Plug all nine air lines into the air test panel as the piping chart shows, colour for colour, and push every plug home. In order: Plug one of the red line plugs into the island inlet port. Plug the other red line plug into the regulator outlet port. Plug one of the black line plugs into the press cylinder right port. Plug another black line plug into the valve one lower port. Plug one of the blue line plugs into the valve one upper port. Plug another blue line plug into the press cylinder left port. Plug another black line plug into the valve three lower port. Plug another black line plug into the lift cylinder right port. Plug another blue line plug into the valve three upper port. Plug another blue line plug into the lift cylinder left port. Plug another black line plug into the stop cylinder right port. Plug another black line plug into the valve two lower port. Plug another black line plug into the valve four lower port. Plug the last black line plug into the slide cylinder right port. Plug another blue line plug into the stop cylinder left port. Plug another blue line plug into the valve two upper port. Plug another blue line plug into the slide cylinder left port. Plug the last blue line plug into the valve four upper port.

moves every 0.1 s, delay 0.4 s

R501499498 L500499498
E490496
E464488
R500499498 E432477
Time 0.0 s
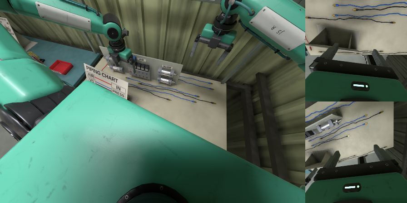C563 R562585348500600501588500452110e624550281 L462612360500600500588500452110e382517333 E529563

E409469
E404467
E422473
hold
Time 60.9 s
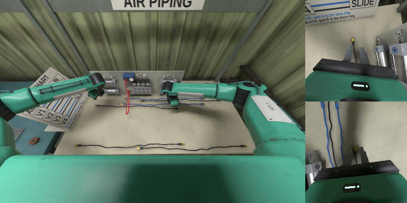C553 R552660358550586500500500400024e606585321 L397647368453587515531500595024e360575295 E500553

L499510499500498500500
hold
L501499499
hold
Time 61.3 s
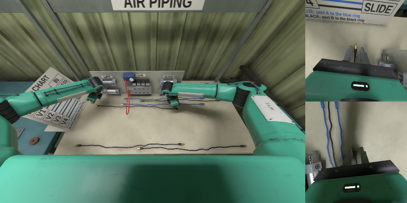C553 R552660358550586500500500400024e606586321 L388658367450587506512500599024e361579294 E500553

hold
hold
hold
L501498499
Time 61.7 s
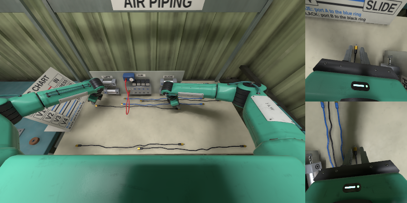C553 R552660358550586500500500400024e605586321 L388660367450587505511500599024e361580295 E500553

R503500499 L502498499
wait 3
R500506501500502500500 L501506500500498500500
R499514503500503500500 L501514501500496500500
R499520504500503500500 L502521502500495500500
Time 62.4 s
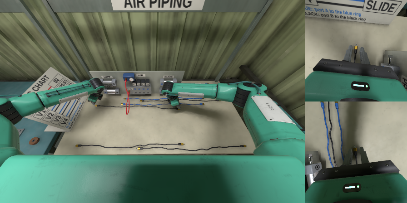C553 R552660358550586500500500400024e606586320 L388660367450587505511500599024e361580295 E500553

R499522504500503500500 L502524502500496500500
R500518501 L501519500e509508508
R500511499 L501512499500499500500
L501505499
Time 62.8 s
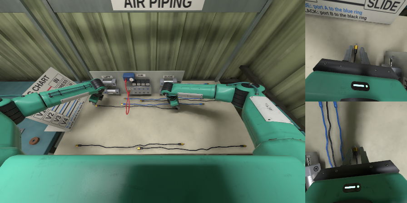C553 R552663359550586499497500400024e604587321 L388663368450587504508500600024e363582296 E500553

R501501499
hold
hold
R501499499500500501476 L501499499501500500476
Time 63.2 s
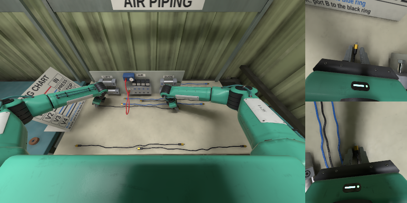C553 R551671360551586497495500400024e602591320 L388671368450587502504501600024e366585298 E500553

hold
hold
hold
R500498499 L500498499
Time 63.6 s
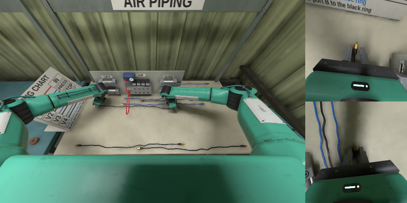C553 R551671360550586497495500400024e601591320 L388672369450587502504501600024e366586298 E500553

R500494499 L500493499
R500487499 L501486499
R501476499 L501475499
R500468499 L502468498
R500471499 L502471499
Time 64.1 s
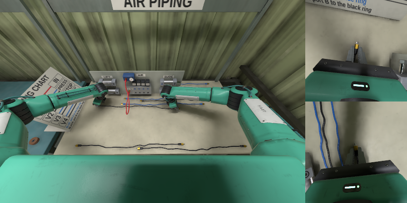C553 R551671360550587497495500400013e602591320 L388672368450587502504500600013e366586298 E500553

R501482499 L501481499499500501500
R501492499 L501491499
hold
R501499499
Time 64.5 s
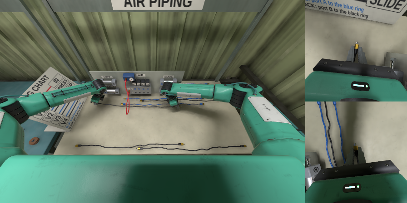C553 R551662360550587498495500400013e604587321 L389663368450587503504500600013e363582297 E500553

hold
hold
hold
hold
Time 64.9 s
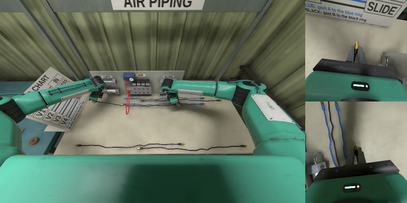C553 R551658360550587497495500400013e605585321 L389658368450586502504501600013e363581297 E500553

hold
hold
hold
R500498492e499494502 L500497491
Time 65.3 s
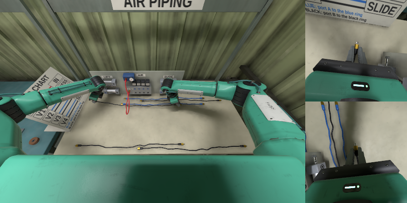C553 R551657360550587497495500400013e605585321 L389658368450586502504501600013e363581297 E500553

R500497484e502487503 L500496480
R501495472e506487501 L500495465e486494483
R501494462500501500500e508487500 L500495453e482493477
R501493456e508488499 L500493447e480492472
R500493455e505485501 L501493445e481493470
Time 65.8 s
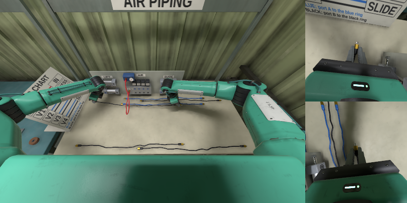C553 R551658358550587497495500400013e605584321 L389658367450586502504501600013e362581296 E500553

R499490459499498500500e503486502 L502491449500502500500e483491471
R496485466499495500500e499483504 L502488457500504500500
R491477478500491500500e490473509 L503480472499508500500
R486468491500487500500 L505473487499513500500
